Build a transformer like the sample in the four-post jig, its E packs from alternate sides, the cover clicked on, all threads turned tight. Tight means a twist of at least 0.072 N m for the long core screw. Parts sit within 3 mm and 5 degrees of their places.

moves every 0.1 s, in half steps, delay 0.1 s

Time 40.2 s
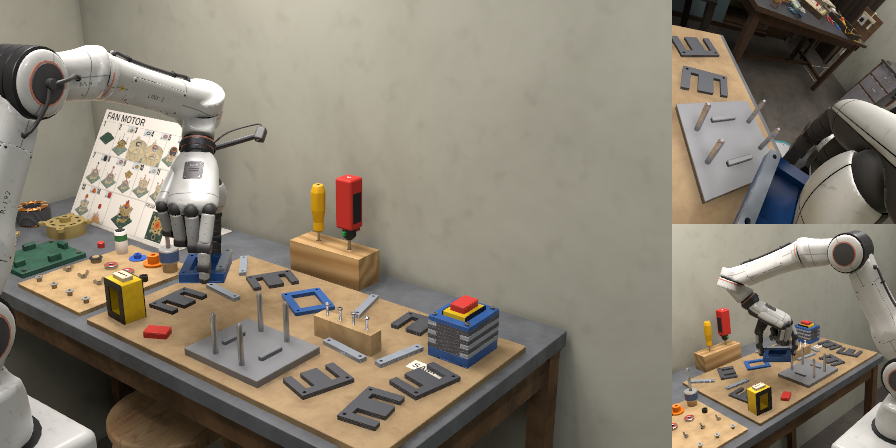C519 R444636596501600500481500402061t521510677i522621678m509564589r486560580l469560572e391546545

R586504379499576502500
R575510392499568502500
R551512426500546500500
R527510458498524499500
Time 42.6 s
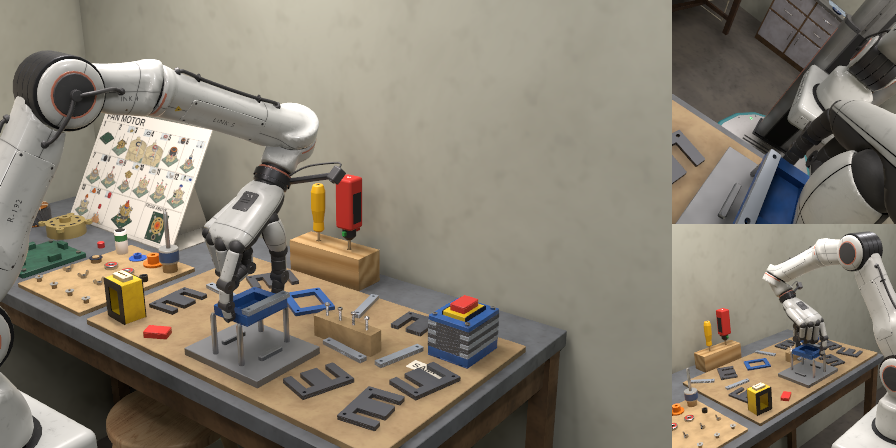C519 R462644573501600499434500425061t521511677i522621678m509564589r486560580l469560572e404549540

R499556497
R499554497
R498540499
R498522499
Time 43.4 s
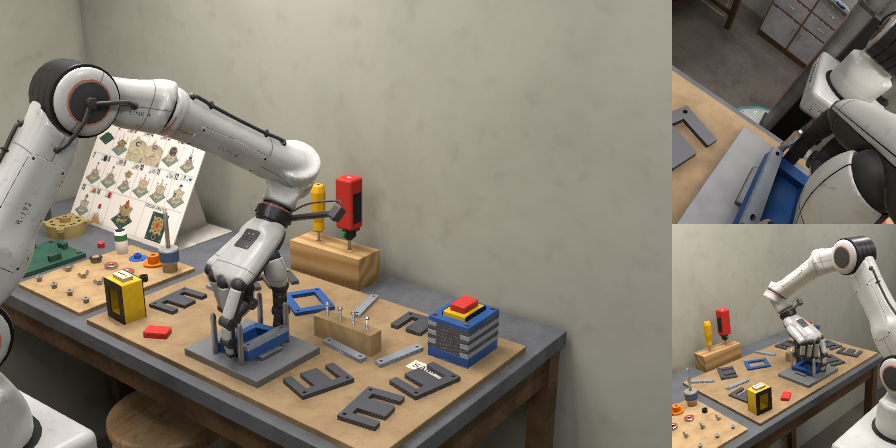C519 R462659573502600499434500425061t521510677i522621678m509564589r486560580l469560572e408552542

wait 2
R498496499
R498488499
R499486497
hold
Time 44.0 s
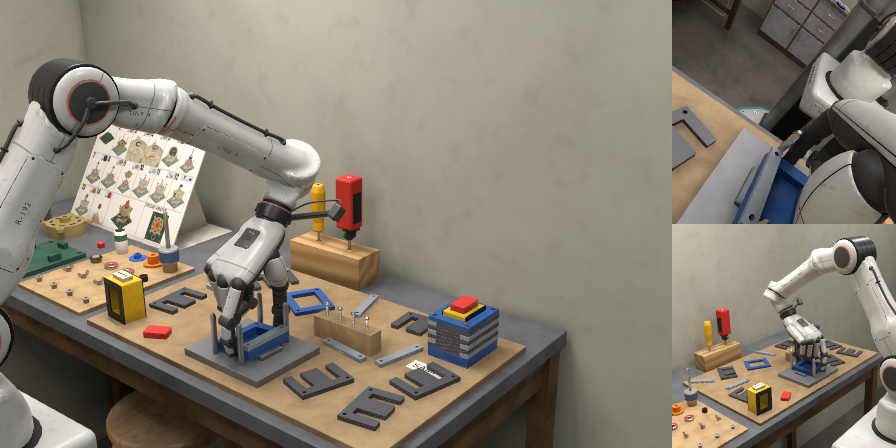C519 R462658573502600499434500425061t522510677i522621678m509564589r485561579l469560572e407551542

hold
hold
R499502497502502504500
R499506497503502507500
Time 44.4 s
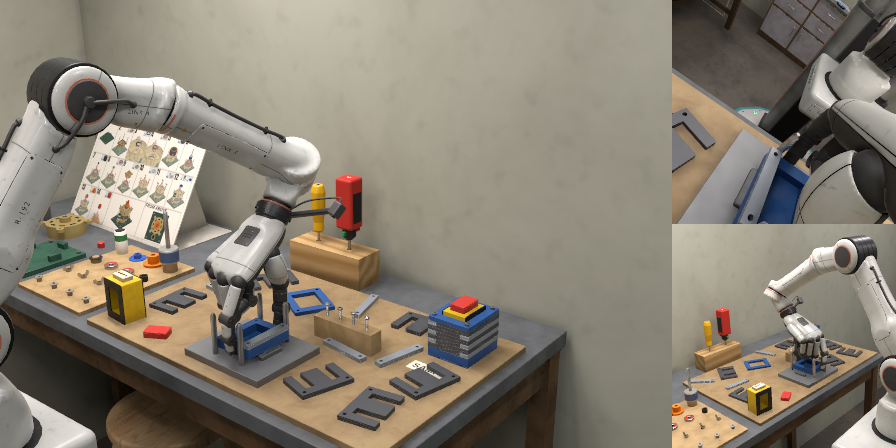C519 R462658573502600499434500425061t522510677i522621678m509564589r485561579l469560572e407551542

R501510496
R499508497
R499506497
hold
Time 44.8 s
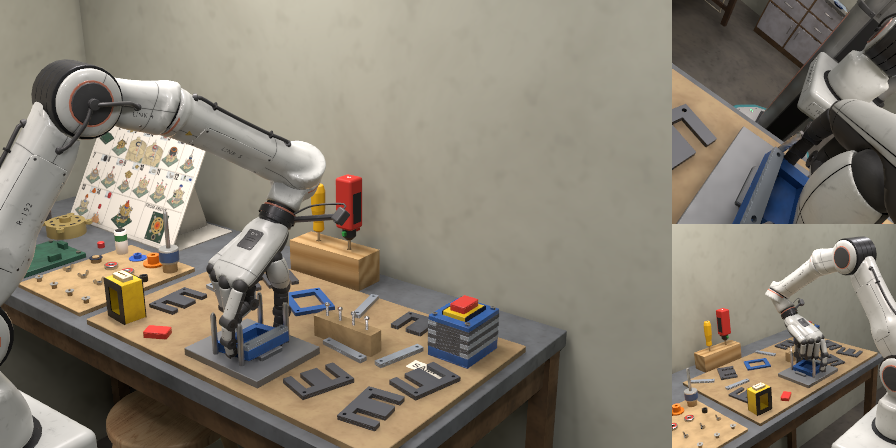C519 R462659573499600500434500425061t522510676i522621678m509564589r485561579l469560572e409552542

hold
R499496497
R499488497
R499488497
R498492499
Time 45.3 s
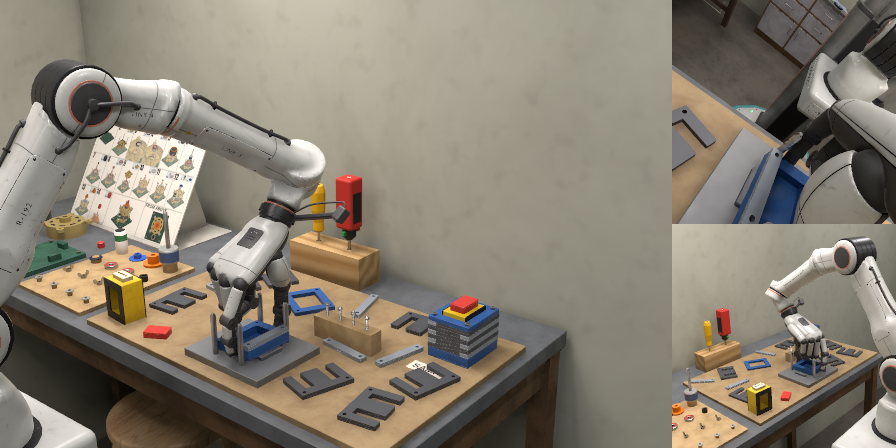C519 R462658572499600500434499425061t522510676i522621678m509564589r485561579l469560572e408552542

hold
hold
hold
R498500499502500501500
R497504501503500502500
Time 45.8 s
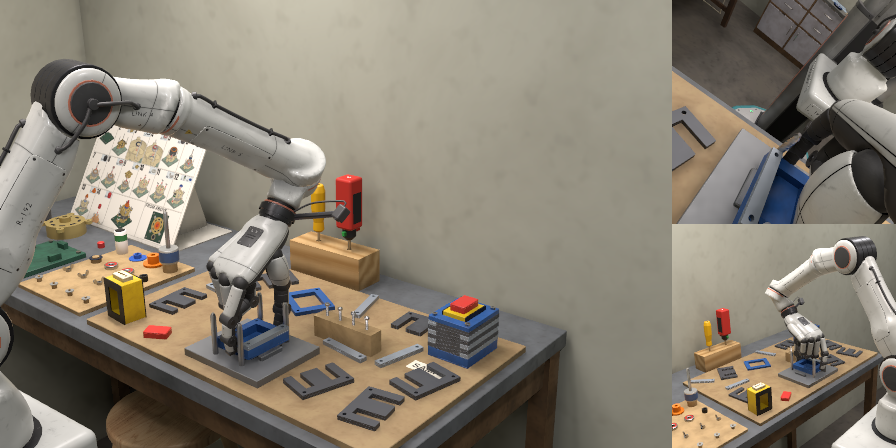C519 R462658573499600500434499425061t522510676i522621678m509564589r485561579l469560572e408552542

R498508499
R498508499
R498506499
hold
hold
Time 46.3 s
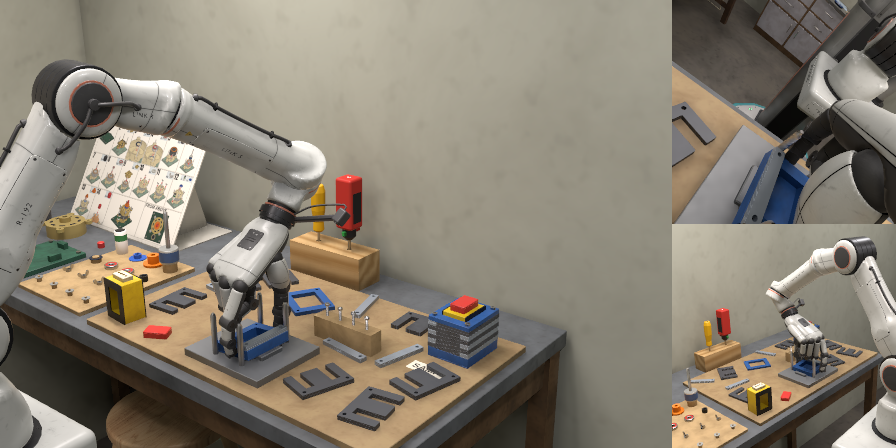C519 R462659573498600502434500425061t522510676i522621678m509564589r485561579l469560572e409552542

R499496497
R499488497
R499488497
R498492499
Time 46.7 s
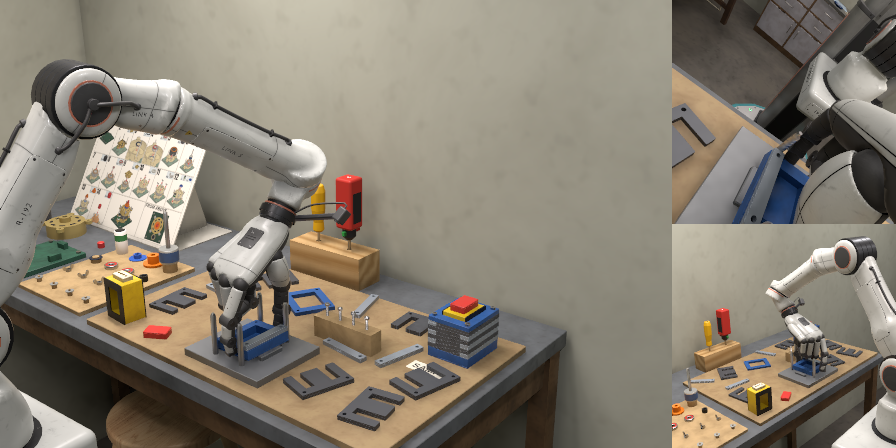C519 R462658573498600502434500425061t522510676i522621678m509564589r485561579l469560572e409552542

hold
hold
R499500497
R502504497
R502508497
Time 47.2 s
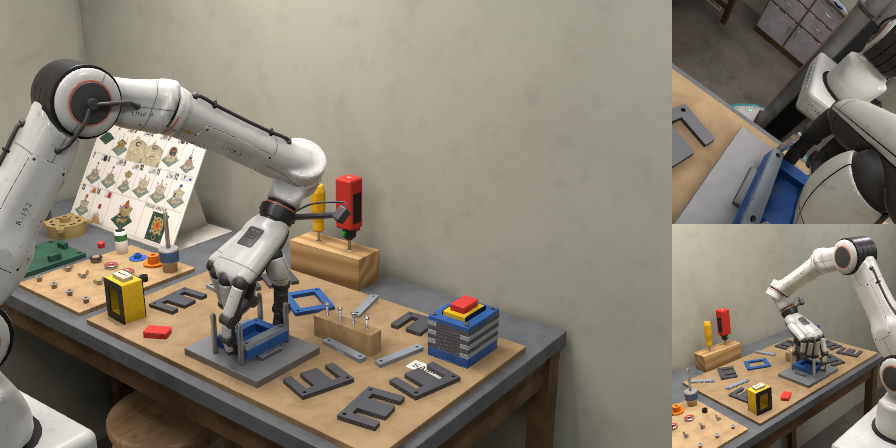C519 R462658573498600502434500425061t522510676i522621678m509564589r485561579l469560572e409552542

R499508497498498499500
R499506497
R499506497500500500500
hold
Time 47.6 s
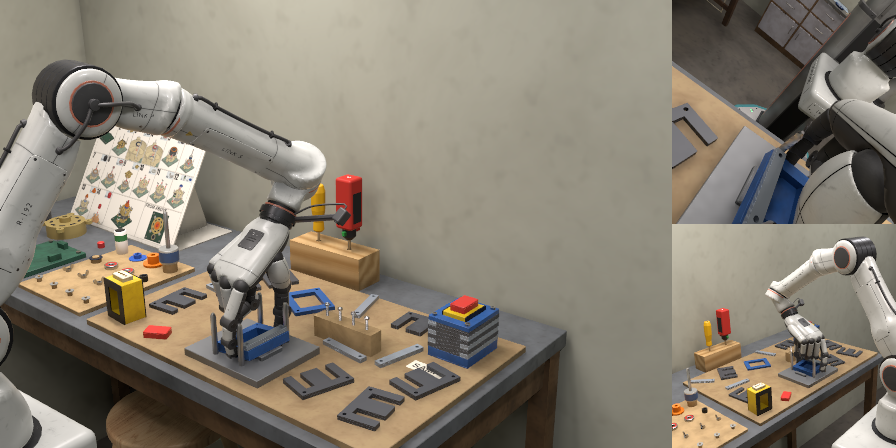C519 R462659573498600501434499425061t522510676i521621678m509564589r485561579l469560572e409552542

hold
R499496497
R499488497
R499488497
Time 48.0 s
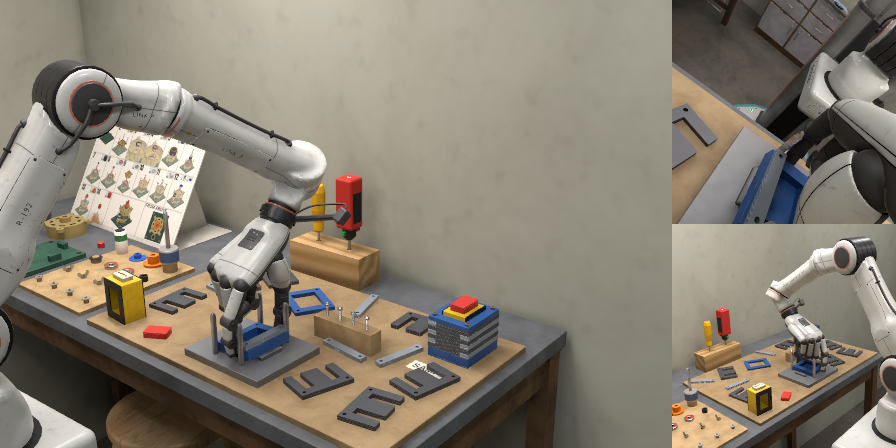C519 R462659573498600501434499425061t522510676i521621678m509564589r485561579l469560572e409552542

hold
hold
hold
R494498501498500499500
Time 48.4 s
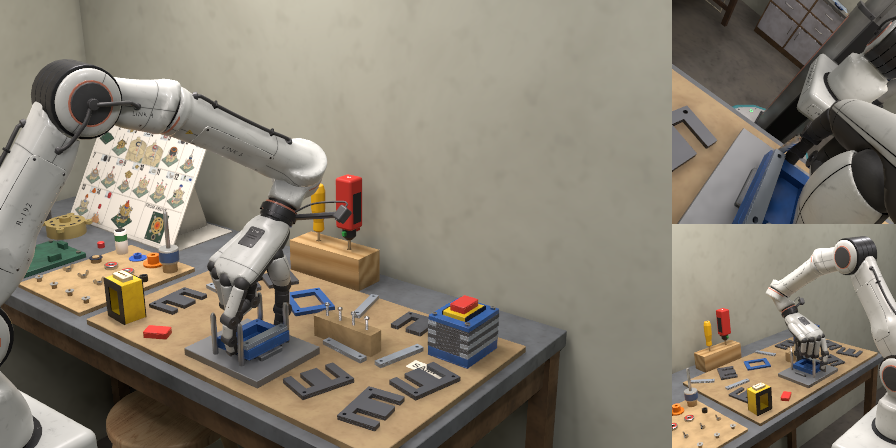C519 R462658572498600501434499425061t522510676i522621678m509564589r485561579l469560572e409552542

R492500505497498498500
R492502505
R497504501t500525499
R499506497
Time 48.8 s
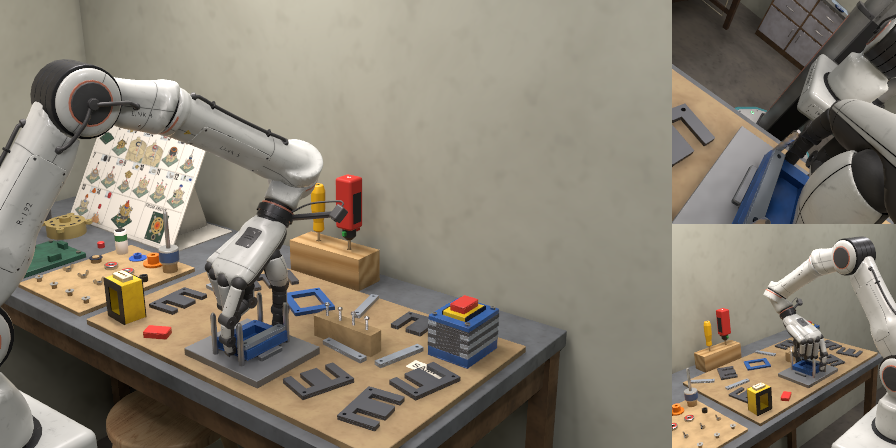C519 R461659573499600499435499424061t522510677i522621678m509564589r485561579l469560572e408552542

R499506497
R499504497
hold
hold
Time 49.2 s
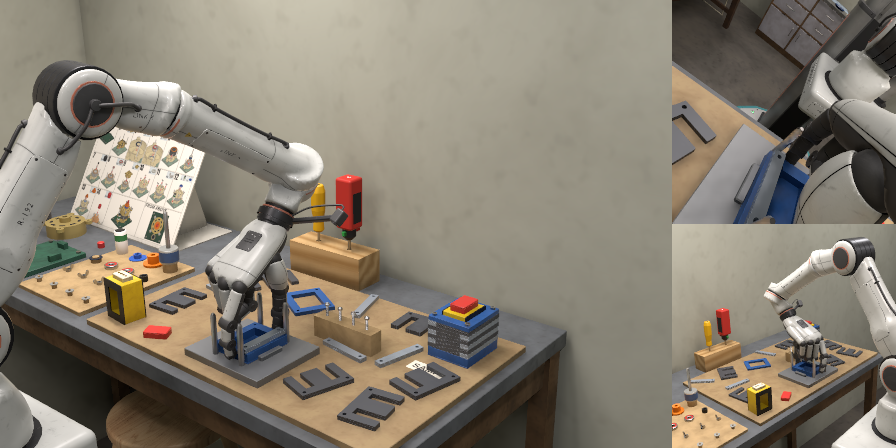C519 R462660573499600500435499424061t521510677i521621678m509564589r485561579l469560572e409552543

R498500499t501513500i501488500
Rt500501500i500500501
Rt500499500i500501500
Rt500498500i500501500
Rt500498500i500501500
Rt500498500i500502500
Rt500497500i500503500
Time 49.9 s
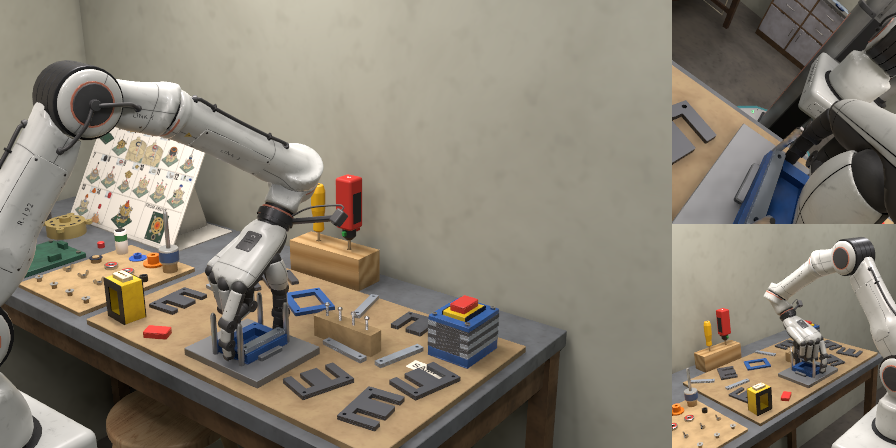C519 R461660573499600499435499424068t521506677i521625678m509564589r485561579l469560572e409552543

Rt500498500i500503500m500499504r500499502l500499502
R499492497t500499500m500498509r501495505l501496504
R499480497m500497511r501497508l500498506
R498474499t500501500m500500509r500499505l501498508
R498476499m500500506r500500503
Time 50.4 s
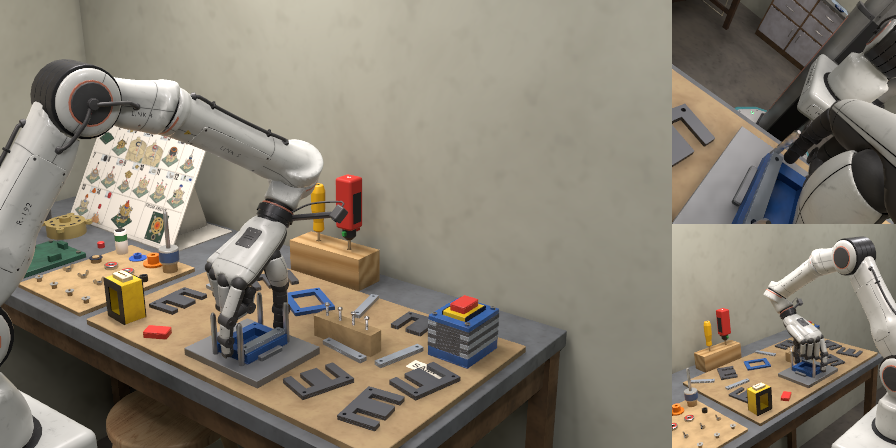C519 R461657573499600500435499424068t521505677i521627678m509561601r486557587l469557579e408552542

R498464499t500505500i500495500m500501505r500500507l501499506
R497440501t500510500i500490500
R485422509500490500500t500511500i500489500m500500499r500501503l501500501
R464414522498476499500t500499500i500500499m499500500r500500501l501500500
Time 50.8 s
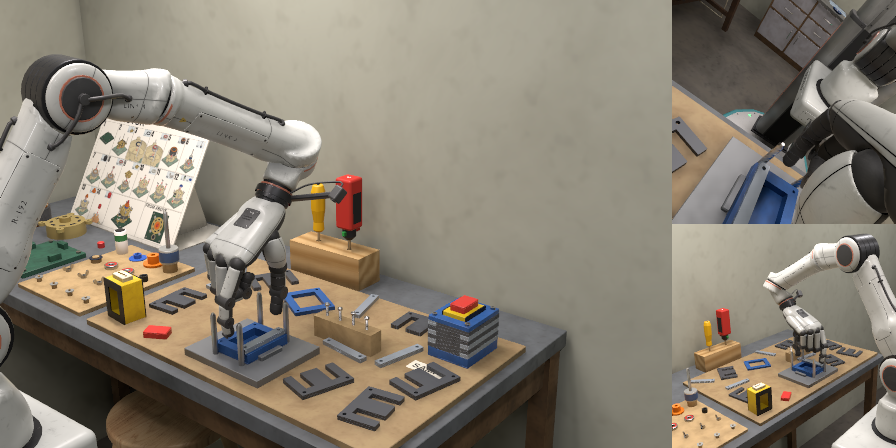C519 R461648573499600500435499424057t521513677i521620678m509562605r486557593l469556584e406550541

R435426541498460499500t500501500i500499500
R410452558498444499500m500500501
R391476568497432501500i500498500
R388490570497428501500
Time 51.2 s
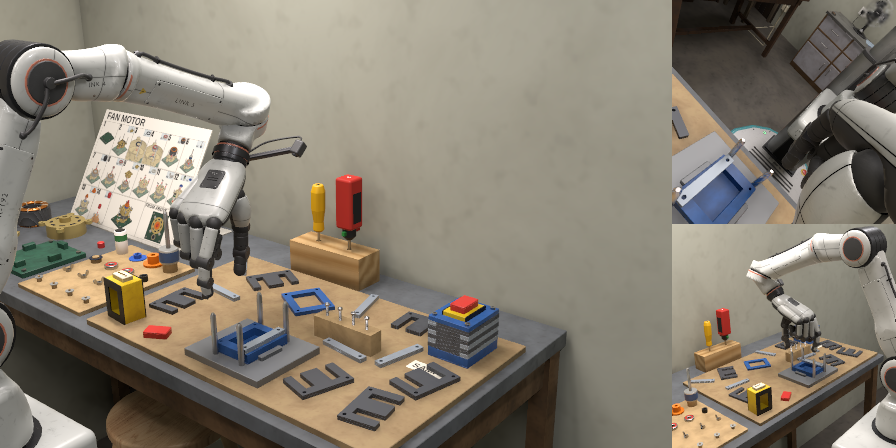C519 R443635585500600499471499404053t521515677i521617678m509562605r486557593l470556584e390543539

R388496570500428500500
R389498568502430501500
R389502568501430503500
R390508569501428503500
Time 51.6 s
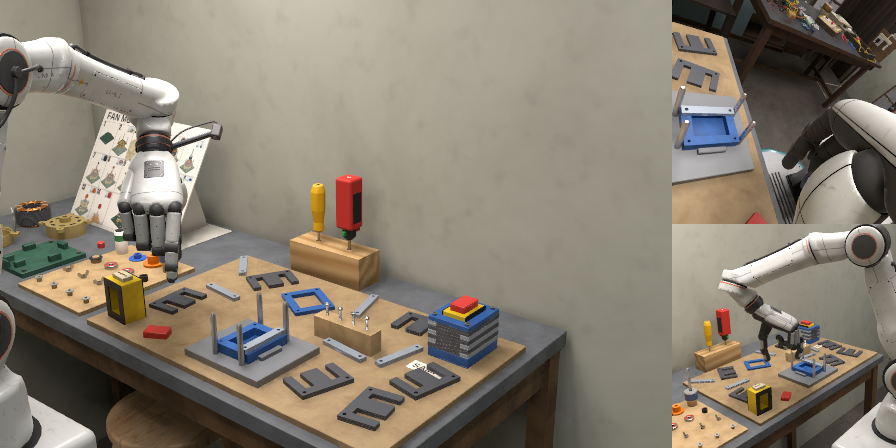C519 R419634600501600498525498403053t521515677i521617678m509562605r486557593l470556584e377541538

R396522564502432501500
R406538556502440501500
R427544546502454501500
R459534526503474502500
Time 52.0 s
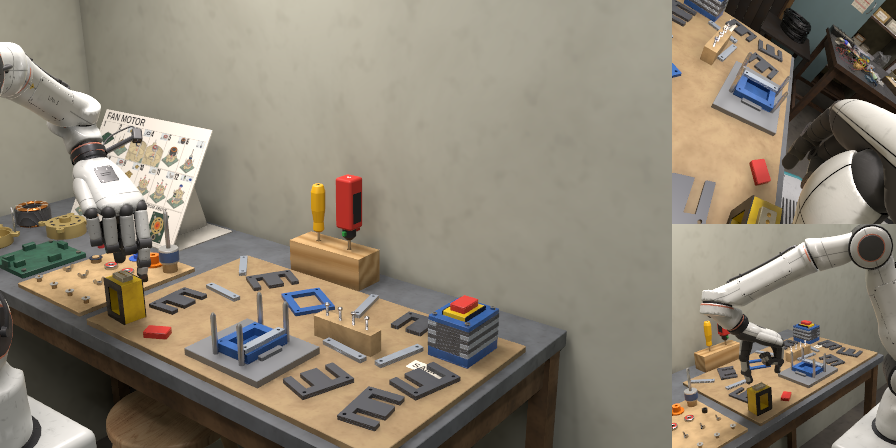C519 R400641612503600498562497422053t521515677i521617678m509562605r486557593l470556584e371541539

R482520510503488502500
R497506501
R503500499502500504500
hold
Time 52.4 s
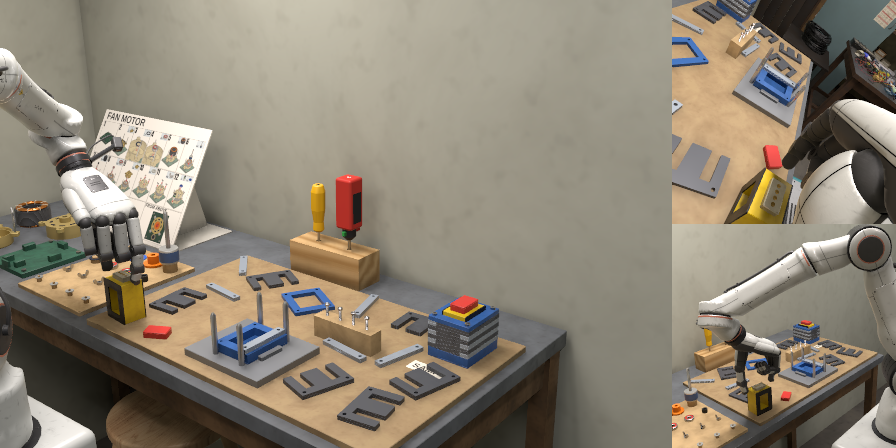C519 R396644614502600499569498428053t521515677i521617678m509562605r486557593l470556584e369541540

R502498497
R501508496
R502526494502500501500
R502534494
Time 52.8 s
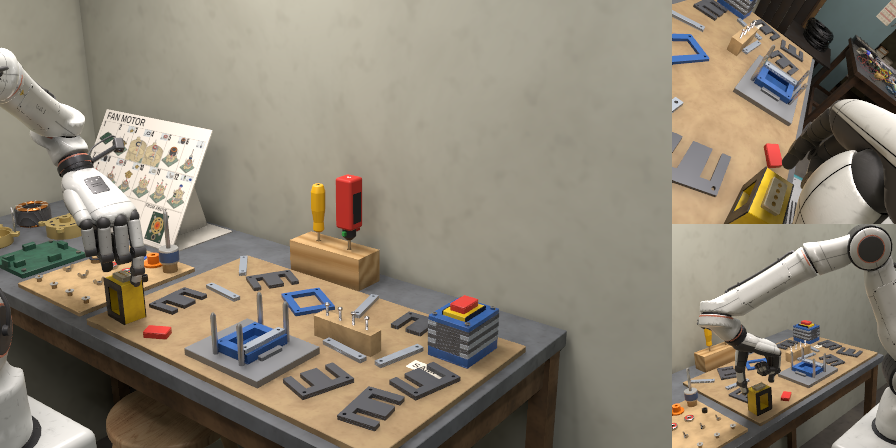C519 R396647614501600500569499427053t521515677i521617678m509562605r486557593l470556584e369541541

R503524495
R501510498
hold
hold
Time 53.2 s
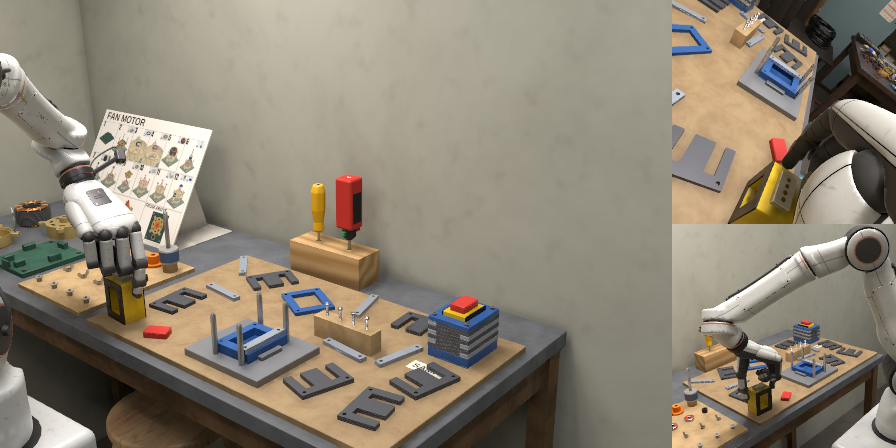C519 R396651614501600500569500427053t521515677i521617678m509562605r486557593l470556584e369542542

Rt500502500i500497500
Rt500504500i500495500
Rt500504500i500495500
Rt500504500i500495500
Rt500504500i500495500
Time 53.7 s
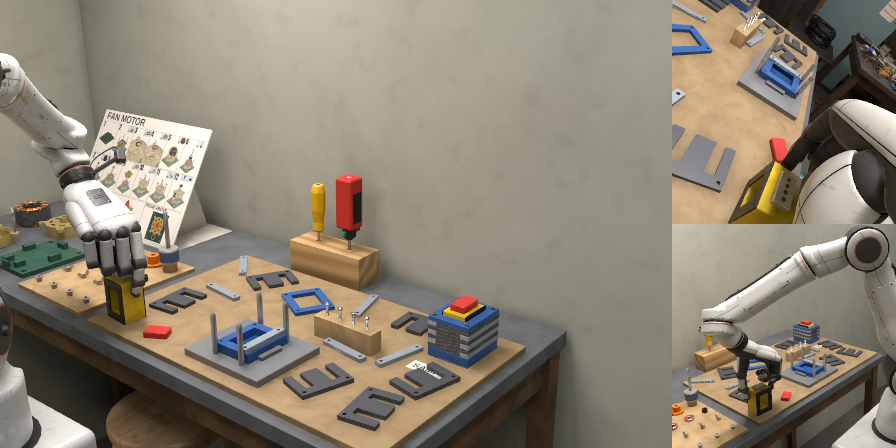C519 R396651614501600500569500427047t521519677i521612678m509562605r486557593l470556584e369542542

Rt500504500i500495500
Rt500504500i500496500
Rt500504500i500496500
Rt500505500i500501500
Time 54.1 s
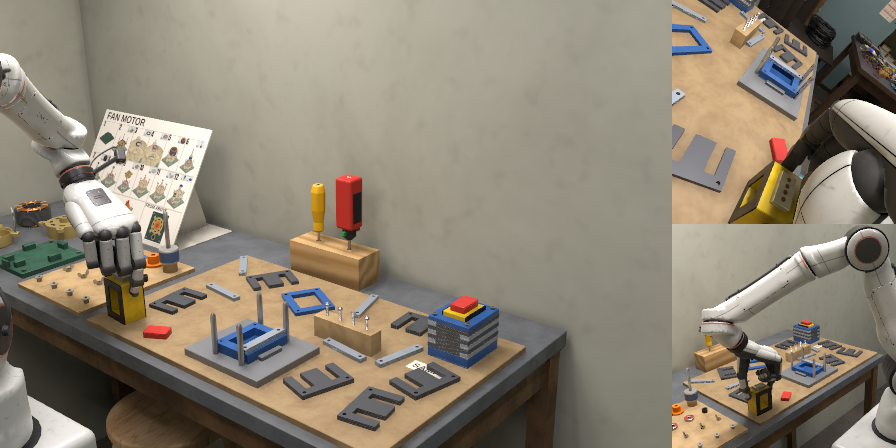C519 R396651614501600500569500427039t521524677i521607678m509562605r486557593l470556584e369542542

Rt500505500i500501500
Rt500501500i500499500
Rt500504499i500494499m500500499r500500499l500500499
Rt501508499i501491499m500499495r500500496l500500496
Rt501510499i501490499l501500496
Rm500500495r500500496l501501496
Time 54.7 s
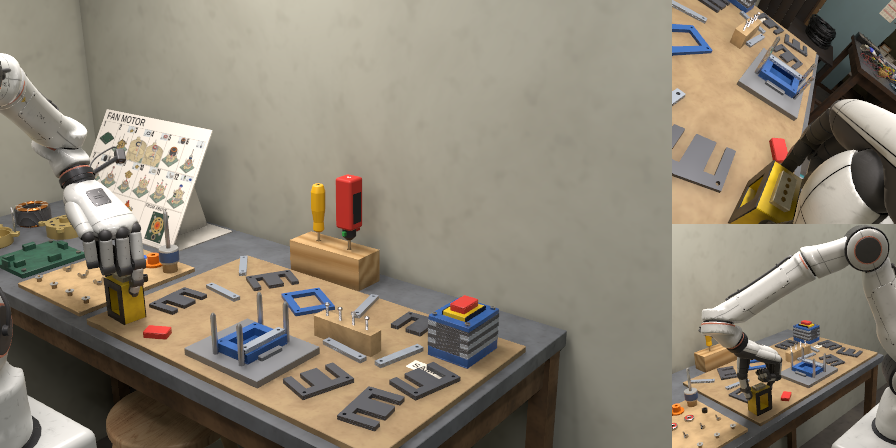C519 R396651614501600500569500427036t521527677i521606678m509562603r486557592l470556583e369542542

Rt501511498i501490499m500500495r500500496l501501496
Rt500510498r499500496
Rm500500496r499501496l500501497
Rm500500496r500501496l500501497
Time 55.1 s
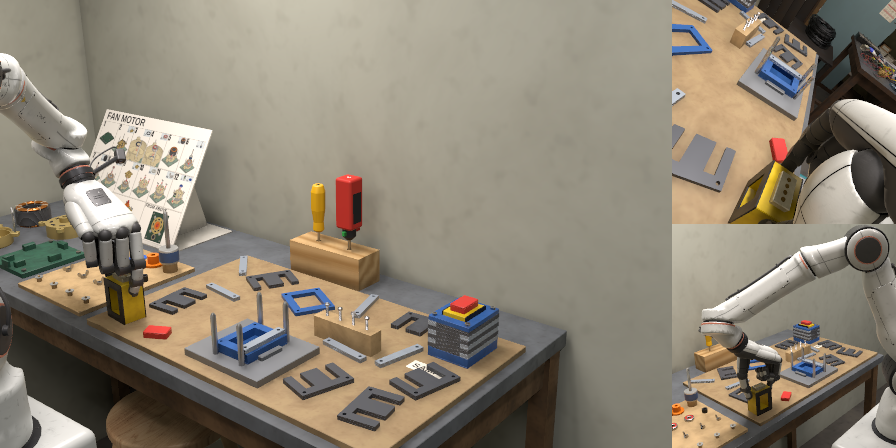C519 R396651614501600500569500427035t522527677i522606678m509561597r486557586l470557578e369542542

Rm500500496r500501496l500501497
Rm500501496r500501497l500501497
R503498495
Rt501511499m500502498r499502499l500501498
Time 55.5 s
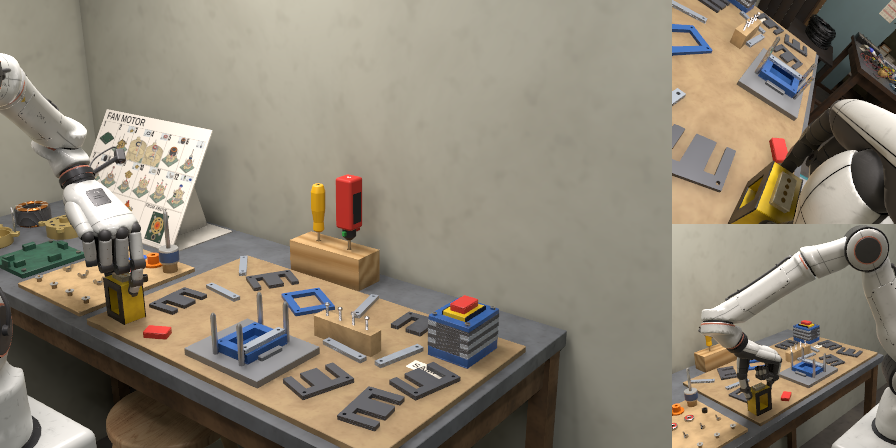C519 R396651614501600500569499427036t521526676i522605678m509562592r486558581l469558574e369542542

hold
Rm500501499r499502499
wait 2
R501494498t501517497i501486498r500501500l501500501
R504488498t502520496i502483497
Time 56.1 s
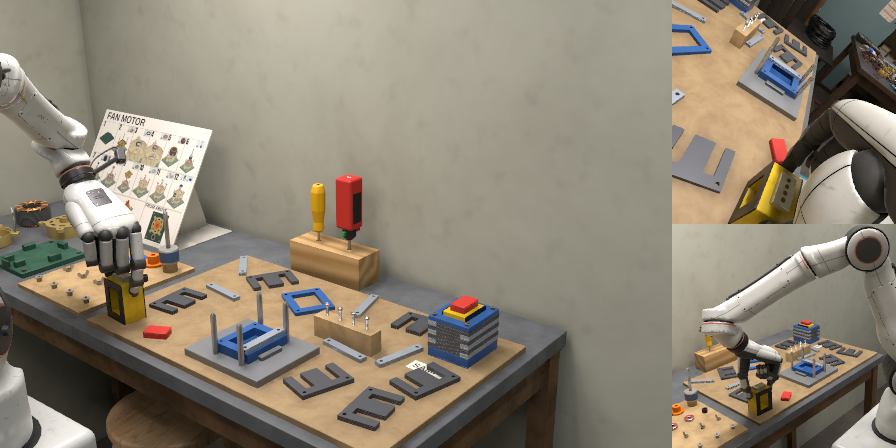C519 R396651614501600500569500427037t521527677i522605678m509564589r485560580l469559572e369542542

R512480493500506500500t502521496i502481496r500501499
R523470484500514500500i502480496
R552450464500534500500
R583434446500556500500
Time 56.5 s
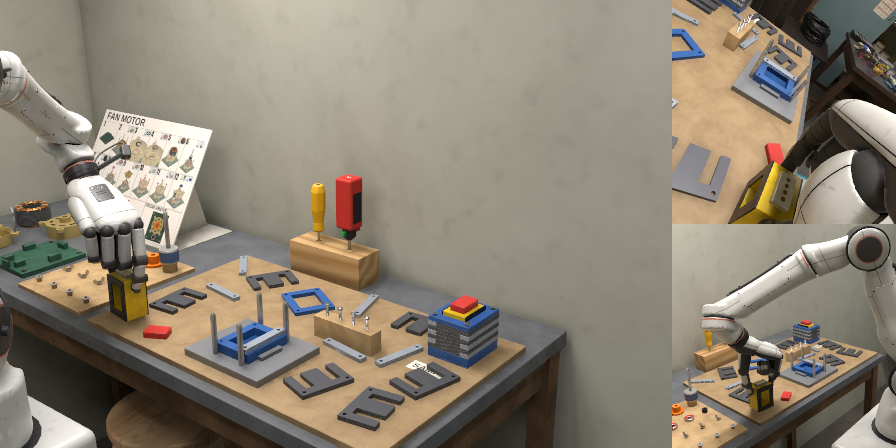C519 R400646611501600500563499422036t522528677i522605678m509564589r486561580l469559573e371541539

R607444434500570500500
R616468428500576500500
R620486423497580501500
R620492423497580501500
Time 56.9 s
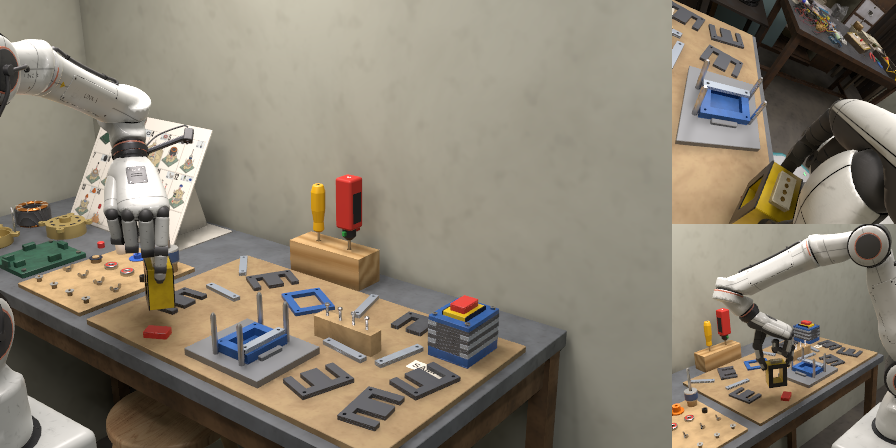C519 R422637598500600501516501401036t522528677i521605678m509564589r486561580l469559573e381541538

R620498423497580498500
R616498425497578498500
R608498430498572499500
R596496436498564499500
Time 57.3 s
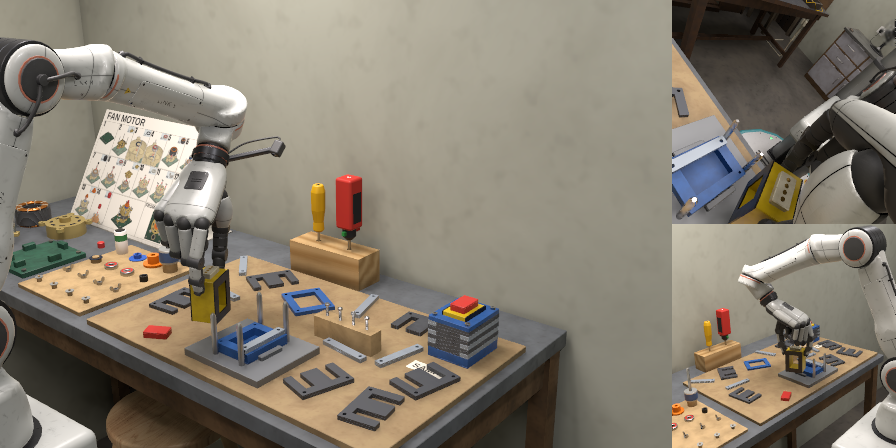C519 R444637584499600499464499407036t522528677i521605678m509564589r486561580l469559573e392544540

R562496457498542499500
R532496476499522497500
R510496492499508497500
hold
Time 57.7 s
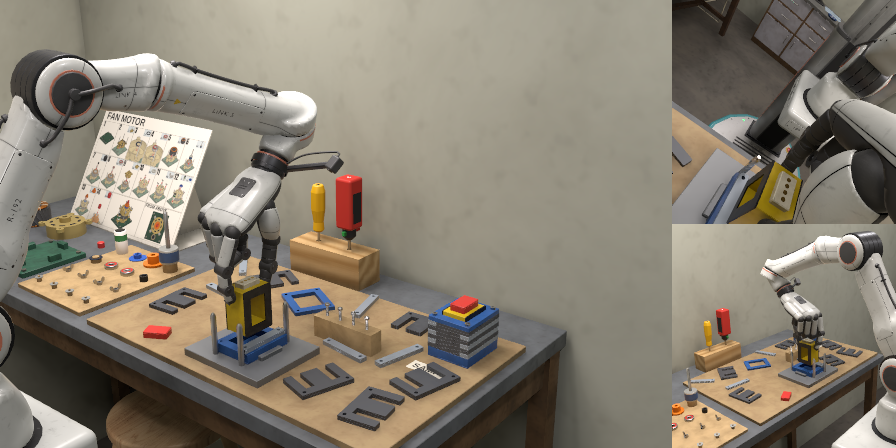C519 R460637574498600500434498425036t522528677i521605678m509564589r486561580l469559573e403548539

hold
R498494499
R499496497503498499500
R497506493512498500500
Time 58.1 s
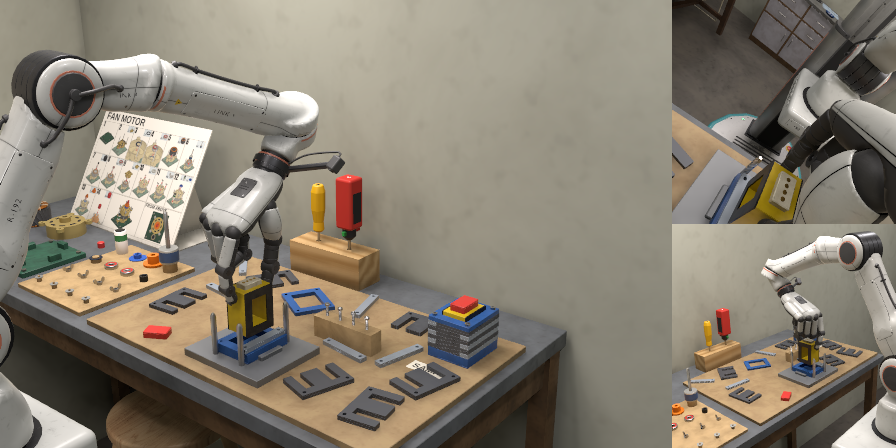C519 R460637574498600499434498425036t522528677i521605678m509564589r486561580l469559573e403548539

R495514490519496500500
R494516491514496500500
R496512495
R503512492
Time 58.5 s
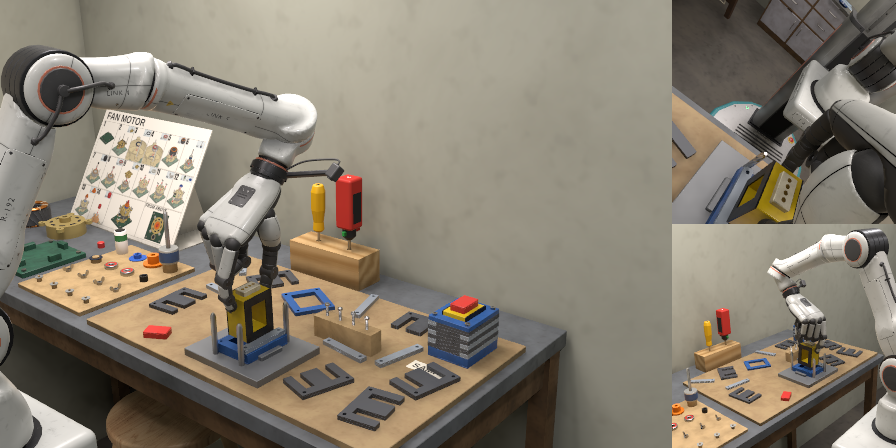C519 R460640574498600509435505424036t522527677i521605678m509564589r486561580l469559573e401546535

R506510487
R505512489497500498500
R501514498492500497500
R496518509485500497500
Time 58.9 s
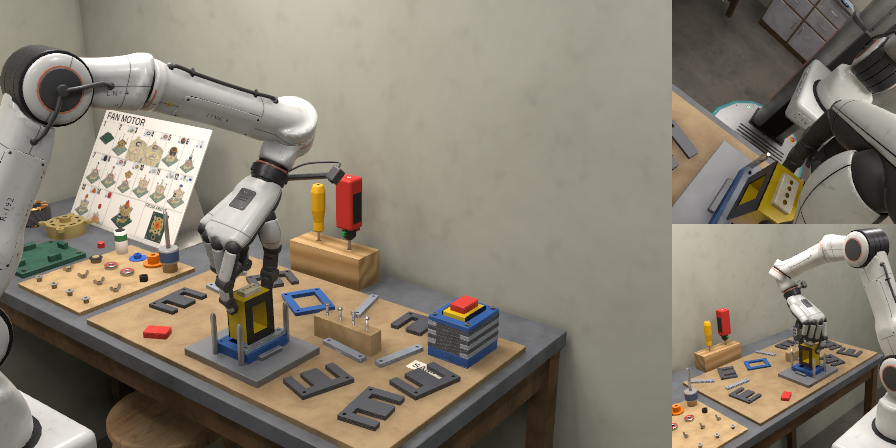C519 R460641573499600508435505424036t521526676i521604677m509564589r486561580l469559573e401546535

R496524514482500495500
R499526509486500496500
R504522501
R505518496
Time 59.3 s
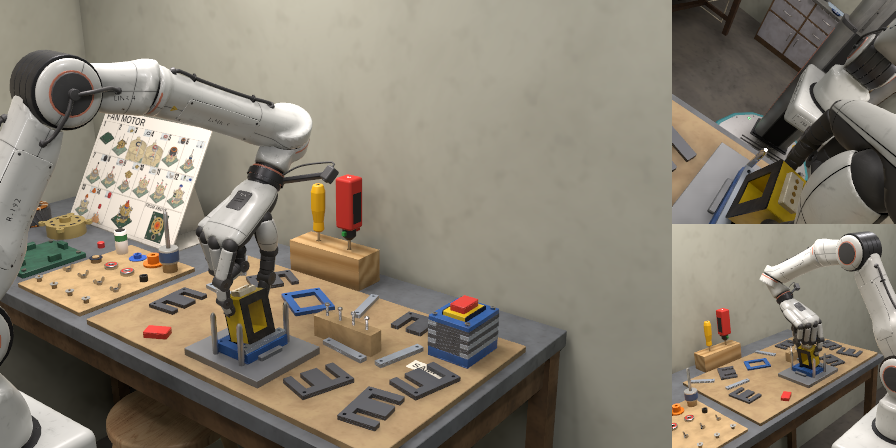C519 R459643575501600497435499424035t519529676i521606678m509564589r486561580l469559573e403549540

hold
hold
hold
R505500496
R505488496
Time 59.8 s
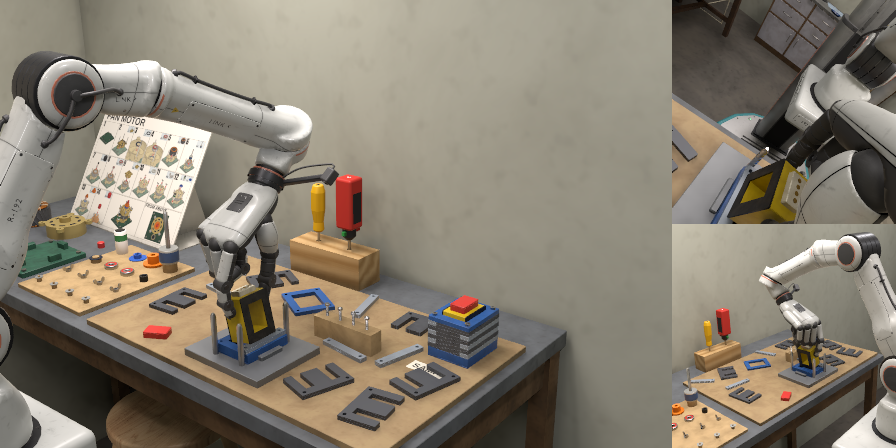C519 R459644575501600497435499424035t519529676i521606678m509564589r486561580l469559573e403549540

R502478497
R499470497
R498474499500500500500t500520497
hold
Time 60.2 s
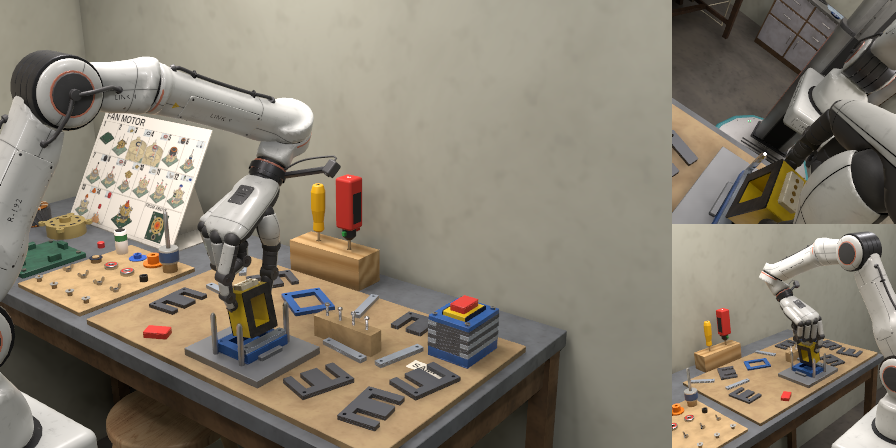C519 R460639575501600498435499424036t521528676i521605678m509564589r486561580l469559573e403548540

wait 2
R499496497
hold
R498496499
R497496498
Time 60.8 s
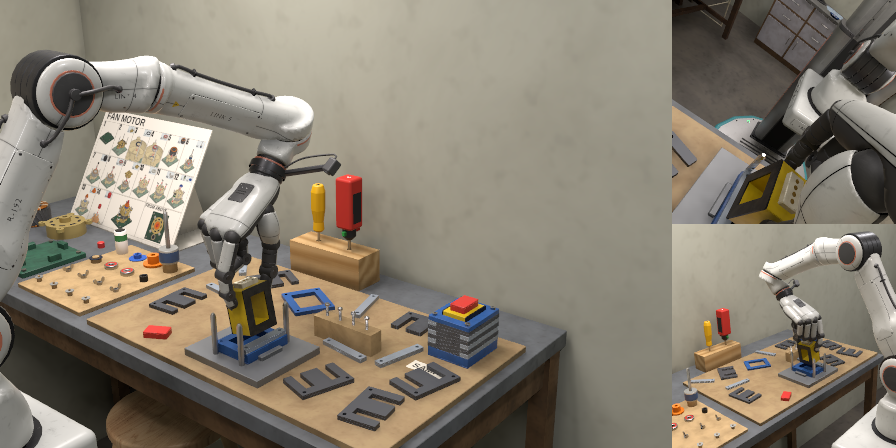C519 R460640575501600497435498424036t520528677i521605678m509564589r486561580l469559573e403548540

hold
R498496499
hold
hold
R502496494510500507500
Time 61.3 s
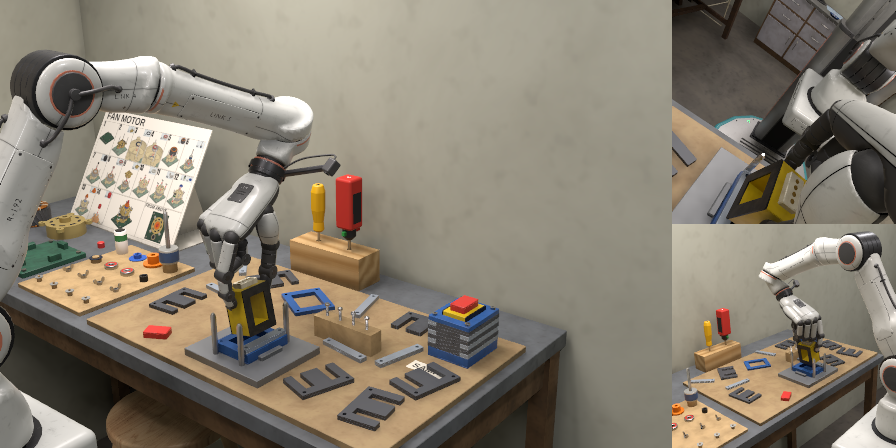C519 R460640575501600497435498424036t520528677i521605678m509564589r486561580l469559573e403548540

R505498489520502513500
R509500487524502518500
R508502488522502517500
R507502490523504515500
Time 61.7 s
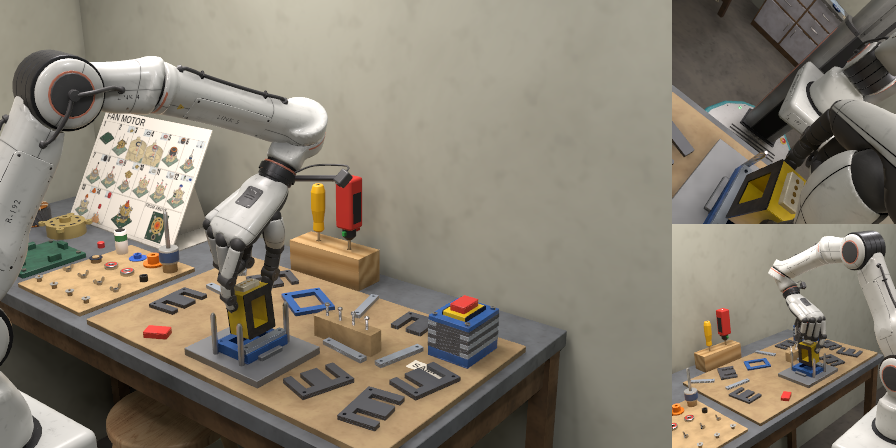C519 R461640574491599511434502425036t520528677i521605678m509564589r486561580l469559573e404548537

R504502491522504514500
R503506492513502509500
R501510496
R501508491
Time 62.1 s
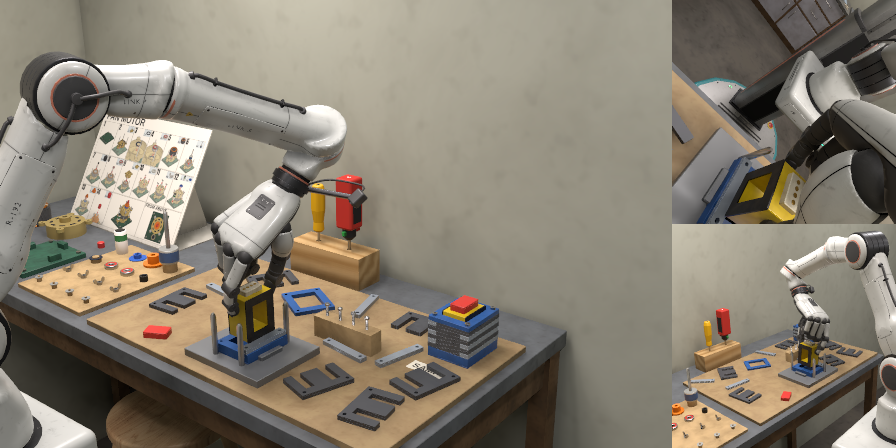C519 R461642573483596523433506426036t520528677i521605678m509564589r486561580l469559573e407548534

R504508486
R504510491497500498500
R500512500492500497500
R498516511486500496500
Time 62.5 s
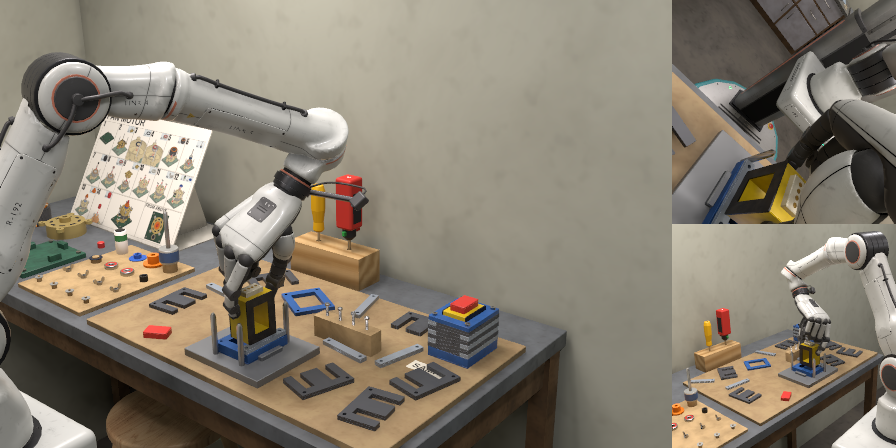C519 R462643572483596522432505427036t519527677i521604677m509564589r486561580l469559573e408549534

R496518514482498495500
R499522509486498496500
R503522502
Rt507519497
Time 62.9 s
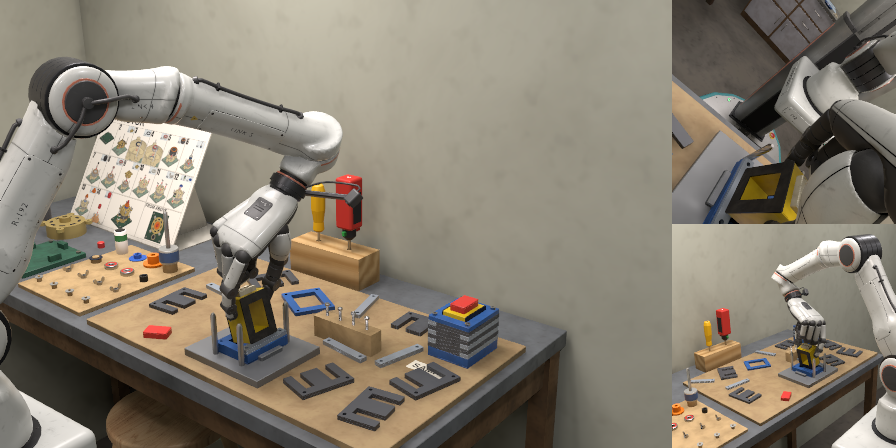C519 R461645574485598512432499426035t516529676i521606678m509564589r486561580l469559573e409551538

hold
hold
hold
R499494497t504521496i502477496
